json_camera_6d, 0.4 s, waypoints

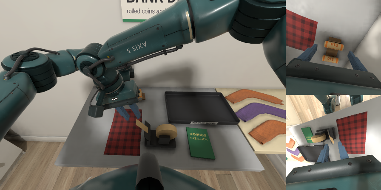R -36 67 401, 35 69 63, -94 22 27, 30. L -85 -32 640, 2 73 68, -11 -67 73, 100. Base. Camera 1265, 0 -73 -69
{"right": {"position": [-0.036, 0.067, 0.401], "rotation": [-0.045, 0.686, -0.727, -0.937, 0.223, 0.268], "gripper": 0.030}, "left": {"position": [-0.085, -0.032, 0.640], "rotation": [-0.993, 0.089, -0.071, -0.113, -0.673, 0.731], "gripper": 0.100}, "base": [0.000, 0.000, 0.000]}

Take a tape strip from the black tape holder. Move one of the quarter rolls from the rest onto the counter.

{"right": {"position": [-0.018, 0.093, 0.422], "rotation": [-0.044, 0.685, -0.727, -0.938, 0.223, 0.267], "gripper": 0.030}, "left": {"position": [-0.086, -0.010, 0.660], "rotation": [-0.994, 0.089, -0.071, -0.113, -0.674, 0.730], "gripper": 0.100}, "base": [0.000, 0.000, 0.000]}
